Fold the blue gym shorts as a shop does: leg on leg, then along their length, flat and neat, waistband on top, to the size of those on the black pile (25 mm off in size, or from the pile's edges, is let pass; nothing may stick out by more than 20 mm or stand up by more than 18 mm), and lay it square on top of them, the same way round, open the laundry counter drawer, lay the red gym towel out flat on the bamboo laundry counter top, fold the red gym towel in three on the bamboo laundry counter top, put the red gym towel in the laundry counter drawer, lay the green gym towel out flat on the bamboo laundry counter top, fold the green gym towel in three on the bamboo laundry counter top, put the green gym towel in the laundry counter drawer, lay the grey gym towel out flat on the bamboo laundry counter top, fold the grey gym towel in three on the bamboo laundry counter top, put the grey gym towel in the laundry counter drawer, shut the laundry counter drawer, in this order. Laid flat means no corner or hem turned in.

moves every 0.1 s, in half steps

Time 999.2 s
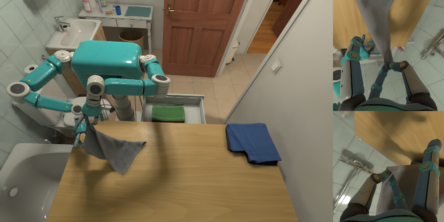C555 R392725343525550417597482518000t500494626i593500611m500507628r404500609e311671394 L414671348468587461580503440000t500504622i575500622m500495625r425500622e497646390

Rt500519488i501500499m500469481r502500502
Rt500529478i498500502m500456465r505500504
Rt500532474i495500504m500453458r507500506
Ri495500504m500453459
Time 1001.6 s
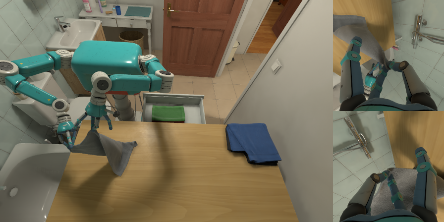C555 R386699332529551419581531549000t500494625i575500622m500504627r424500622e310642401 L426657335473580447552466422000t500504622i575500622m500496624r425500622e501641394

R492454486495484522500 L520480483488514488500
R494452486493484522500 L520480483486514488500
R492452486493484520500 L520480483486514490500
R492452484493486520500 L520482483488514490500
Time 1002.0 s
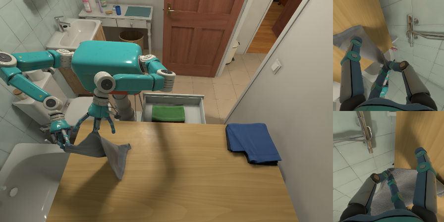C555 R384690328531551420569546556000t500494625i575500622m500503627r424500622e310633405 L431653330473577442540454421000t500504622i575500622m500496624r425500622e503640395

R492450484493486522500 L518482482488514488500
R494448486495484522500 L518482482486516488500
R494448486495484522500 L518482482486516488500
R496448486493484522500 L516484482488514488500
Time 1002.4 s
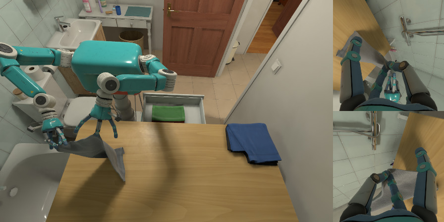C555 R382679324531553421553560560000t500494625i575500622m500503627r424500622e314624410 L434650326473573438526443422000t500504622i575500622m500496624r425500622e505640395

R496450486493484522500 L514484482488514490500
R496450486493484520500 L514484484486514490500
R498448486493486520500e518474516 L516486484486514490500
R498448486493486522500e508488508 L514486484488514488500
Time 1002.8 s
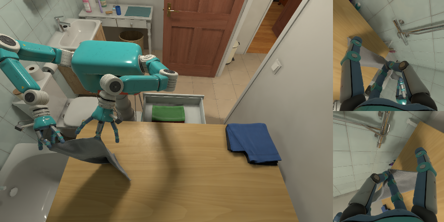C555 R382668321532553421536570562000t500495625i575500622m500503627r424500622e319617414 L437647321471569434513434426000t500504622i575500622m500496624r425500622e506640395

R498450486495484522500e498500502 L512484482488514488500
R498452486495484520500 L510484482488514490500
R498452486493486520500 L510484484488514490500m500537463
R500454488493486520500 L510484486488514490500
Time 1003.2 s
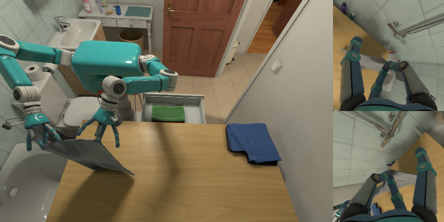C555 R381658317532554422518577561000t500495625i575500622m500503627r424500622e319617414 L439644317469565431500427431000t500504622i575500622m500496624r425500622e506641396

R502456490495486520500t500530475 L510484486488512490500
R500456488494486518500 L508486486490512490500
R502458488494486518500 L508486486490512492500
R502460488494488518500 L506486488490512492500
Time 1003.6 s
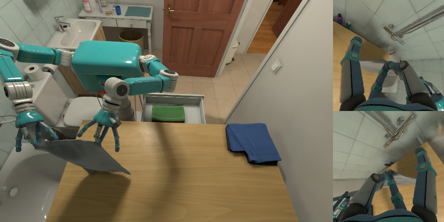C555 R382650314533556424500580559000t500495625i575500622m500503627r424500622e319619412 L441642313467562429489423438000t500504622i575500622m500496624r425500622e507641395

R502460490492488516500 L508486488490510492500
R502462490494488516500 L506486488490510492500
R502466490494490514500 L504486488490510492500
R504468492494490514500 L504486490492510492500
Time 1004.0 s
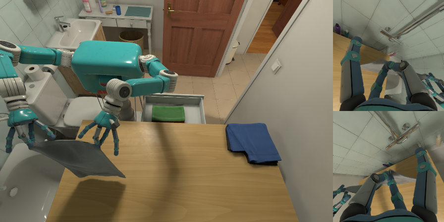C555 R382642311533556424486582555000t500495625i575500622m500503627r424500622e321621410 L442640310465559427480419445000t500504622i575500622m500496624r425500622e506641395

R502470492494490514500e518498494 L504486492492510492500
R502472494496492512500 L504486494492508494500
R502480498 L502492496
hold
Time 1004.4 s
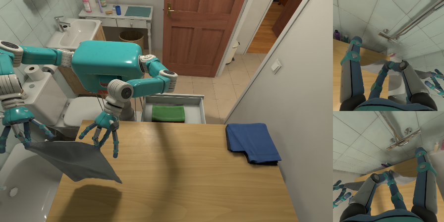C555 R383638310532557425478582553000t500495625i575500622m500503627r424500622e324621409 L443638308463557427474418449000t500504622i575500622m500496624r425500622e506641395

hold
hold
L500496504
hold
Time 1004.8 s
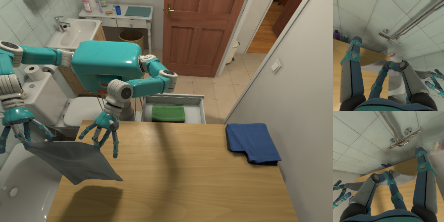C555 R383638310532557425478582553000t500495625i575500622m500503627r424500622e324621409 L443638308463557427475418449000t500504622i575500622m500496624r425500622e505641395

hold
hold
hold
L500494504
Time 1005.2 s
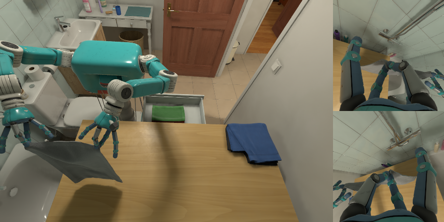C555 R383638310532557425478582553000t500495625i575500622m500503627r424500622e324621409 L443638308463557427475418449000t500504622i575500622m500496624r425500622e505641395

hold
hold
hold
hold
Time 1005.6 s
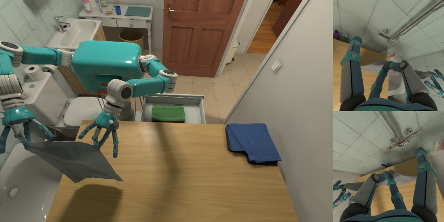C555 R383638310532557425478582553000t500495625i575500622m500503627r424500622e324621409 L443638308463557427475418449000t500504622i575500622m500496624r425500622e505641395

hold
hold
hold
hold
